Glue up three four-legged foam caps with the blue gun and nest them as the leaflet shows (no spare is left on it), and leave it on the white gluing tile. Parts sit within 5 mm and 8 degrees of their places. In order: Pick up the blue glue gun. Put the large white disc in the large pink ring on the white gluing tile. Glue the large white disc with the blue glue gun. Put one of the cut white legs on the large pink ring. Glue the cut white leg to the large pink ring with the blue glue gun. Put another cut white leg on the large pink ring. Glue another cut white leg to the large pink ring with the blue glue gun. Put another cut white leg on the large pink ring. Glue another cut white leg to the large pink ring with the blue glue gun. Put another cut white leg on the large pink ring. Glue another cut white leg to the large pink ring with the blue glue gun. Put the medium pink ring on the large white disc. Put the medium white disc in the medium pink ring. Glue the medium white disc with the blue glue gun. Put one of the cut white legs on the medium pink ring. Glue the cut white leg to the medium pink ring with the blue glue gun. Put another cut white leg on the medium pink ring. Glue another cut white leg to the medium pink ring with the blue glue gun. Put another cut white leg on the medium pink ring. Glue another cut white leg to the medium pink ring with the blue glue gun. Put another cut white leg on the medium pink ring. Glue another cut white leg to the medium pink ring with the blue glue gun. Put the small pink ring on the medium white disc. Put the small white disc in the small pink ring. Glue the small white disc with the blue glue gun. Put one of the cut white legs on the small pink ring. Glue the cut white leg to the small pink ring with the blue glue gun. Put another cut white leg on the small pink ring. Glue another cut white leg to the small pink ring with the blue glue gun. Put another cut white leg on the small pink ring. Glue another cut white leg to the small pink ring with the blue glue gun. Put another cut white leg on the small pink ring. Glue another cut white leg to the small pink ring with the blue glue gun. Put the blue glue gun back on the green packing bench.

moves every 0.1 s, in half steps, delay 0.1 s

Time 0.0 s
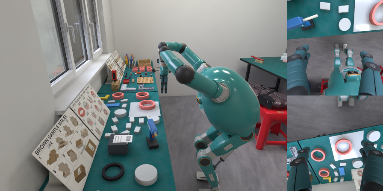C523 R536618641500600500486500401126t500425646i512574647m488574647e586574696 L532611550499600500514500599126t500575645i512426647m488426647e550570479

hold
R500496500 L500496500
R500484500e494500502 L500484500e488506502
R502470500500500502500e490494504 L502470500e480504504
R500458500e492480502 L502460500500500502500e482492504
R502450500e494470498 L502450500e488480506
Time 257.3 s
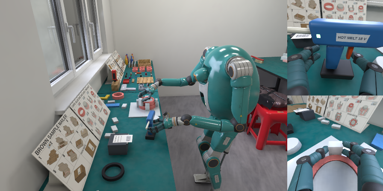C523 R491666620435542437429494570032t500476645i512526646m488524646e603642666 L506668520405525519519500598077t500548646i512453647m488453647e635656494

hold
hold
hold
R500500500
Lt500497499
hold
hold
Lt500498500
hold
hold
R500500502
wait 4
Lt500497501
hold
R502500500
hold
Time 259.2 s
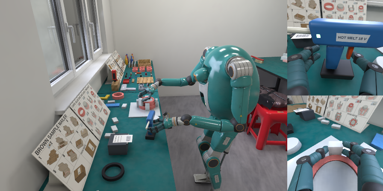C523 R491666620435542437429494570032t500476645i512526646m488524646e603642666 L506668520405525519519500598077t500548645i512453647m488453647e635656494

hold
hold
R498502496
R497502492
R499500492
R500500496
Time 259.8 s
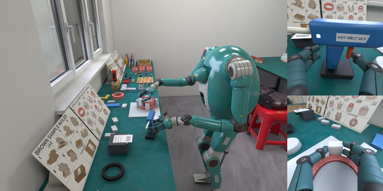C523 R491666620435542437429494570032t500476645i512526646m488524646e603643665 L506668520405525519519500598077t500547646i512453647m488453647e635656494

hold
Lt500497499
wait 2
R500498500 Lt500498500
R500498500500502500500
hold
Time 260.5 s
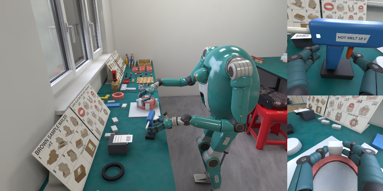C523 R491666619435542437429494570032t500476645i512526646m488524646e603643665 L506668520405525519519500598077t500547645i512453647m488453647e635656494

R502500498498502500500t500505499i500497500m500495500
Rt500502500i500499500m500498500
Rt500499500i500501500m500501500
Rt500498500i500502500m500502500
Rt500497500i500504500m500503500
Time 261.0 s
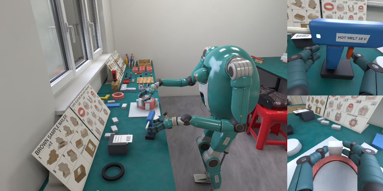C523 R491666619434542438430494571033t500475646i512527646m488525647e604643665 L506668520405525519519500598077t500548645i512453647m488453647e635656494

Rt500497500m500503500
Rt500496500i500501500
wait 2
Rm500501500
R500498502 L502500500t500500501i500497500m500497500
R507480507 L512498503t500501501
R516460514t500496500i500503500m500504500 L528494503
R525446525502500498500 L546488499t500501500i500499500e543496487
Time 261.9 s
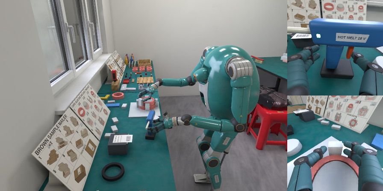C523 R491664620434542438430494571043t500470646i512530646m488529647e604643666 L507668520405525519519500598080t500549646i512451647m488452647e636656494

R530440537506500495500i500503500 L559480490500502498500t500502500e554490474
R541446560510500485500 L563464469497506494500e550480444
R549458581517502474500 L559446449495510490500e538466407
R557476594521502470500 L551434430492516485500e513444360
R555484595521500470500 L539422419492520479500t500500499e489416328
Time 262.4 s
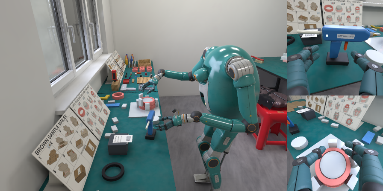C523 R501651634438554443430496571049t500466646i512532646m488533647e609635680 L521660514407530522523501597083t500550646i512451647m488451647e648652483

R549492583519500472500 L531420418491524477500e477390327
R540490570518500478500 L527418419491524477500e480376353
R532496555512500485500 L525418417489526477500e484354371
R525498542507502489500 L523420417489526477500
R515500523 L520424423492524479500
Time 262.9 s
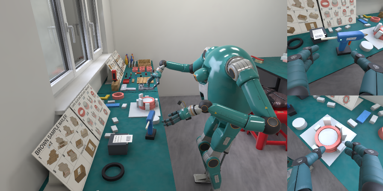C523 R514648655452574454430499572050t500466646i512533646m488533647e614622693 L531639492421550536543503590083t500550645i512451647m488451647e645622442

L517432432496520482500
L512444448499516488500
R498500500 L508460465499510494500
L504478479
L501492492
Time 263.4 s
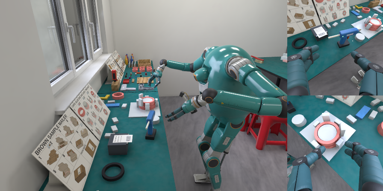C523 R515649658453576455431500572050t500466646i512533646m488533647e615620694 L536623477435561545557500582083t500550645i512451647m488451647e645595429

L500500500500500498500
hold
L500500500
hold
B501500505
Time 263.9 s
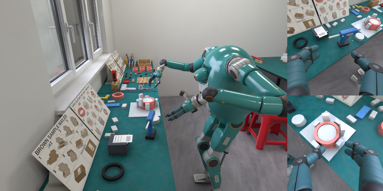C523 R515649658453576455431500572050t500466646i512533646m488533647e615620694 L536622476436562545558500582083t500550645i512451647m488451647e645594429

B502501514
B503501525
B505501537
B506502547
B507503557
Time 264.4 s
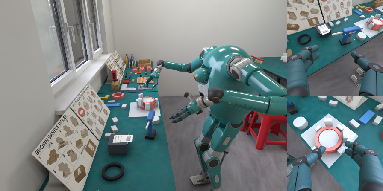C523 R508648649456576452426500567050t500466646i512533646m488533647e605620692 L541622469433562541552500585083t500550645i512451647m488451647e653594430

B508503564
B509503571
B510504575
B510504578
B510504579
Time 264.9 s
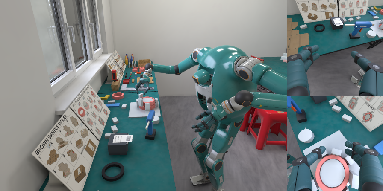C523 R488649614470576443412500547050t500466646i512533646m488533647e571620679 L564622447425562523530500596083t500550645i512451647m488451647e682594437

B510503579
B510503576
B509503572
B508503566
B508503559
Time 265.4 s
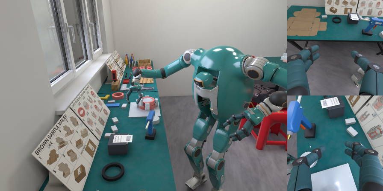C523 R476649568487576436402500520050t500466646i512533646m488533647e537620654 L596622430421562501501500600083t500550645i512451647m488451647e712594453

B507503551
B505502540
B503501529
B502501518
hold
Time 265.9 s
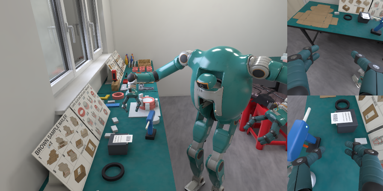C523 R475649539498576435400500503050t500466646i512533646m488533647e520620635 L617622423422562487484500599083t500550645i512451647m488451647e728594467

hold
hold
hold
hold
hold
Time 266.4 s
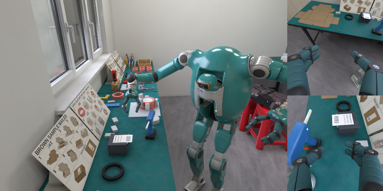C523 R475649537499576435400500502050t500466646i512533646m488533647e519620633 L619622423423562487483500598083t500550645i512451647m488451647e729594468

R494504523506500499500
R487508551513500497500
R479510580523502498500
R474514595534502496500
R470516607539504496500
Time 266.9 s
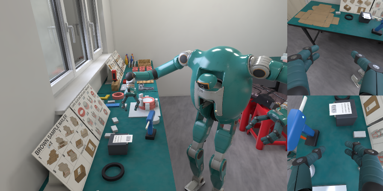C523 R472651550500583445400501502050t500466646i512533646m488533647e519616638 L619622423422562487483500598083t500550645i512451647m488451647e729594468

R469518611542504496500
R470520617542504496500
R468520619544502497500
R468522616542504498500
R468524616542504498500
